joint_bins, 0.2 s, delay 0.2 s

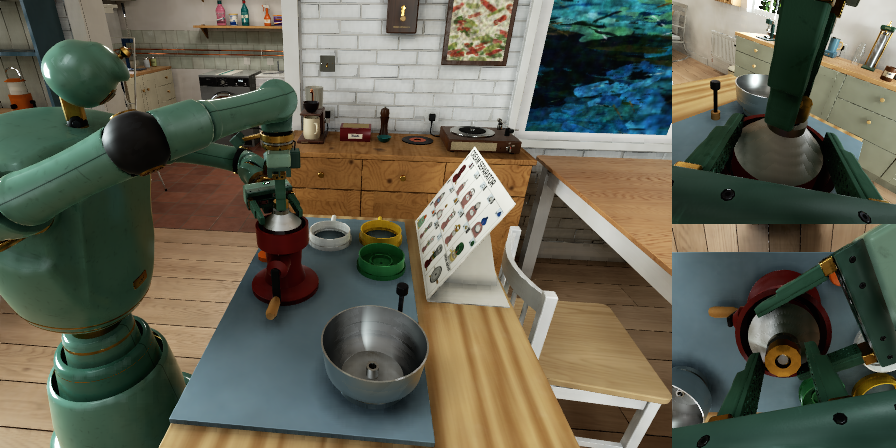R joints 129 4 -101 70 -98 111 -165, 529 11 239, 0 0 -100, -23 97 0, 42. L joints 69 47 -64 124 -142 28 19, 524 16 201, 50 -85 -16, -86 -50 -1, 79. Torso joints 238. Base. Camera 720 -783 593, -8 89 -45, 100 9 1

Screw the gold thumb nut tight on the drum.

128 128 128 128 128 128 136 53 128 128 128 128 128 128 128 180 128 128 128 128
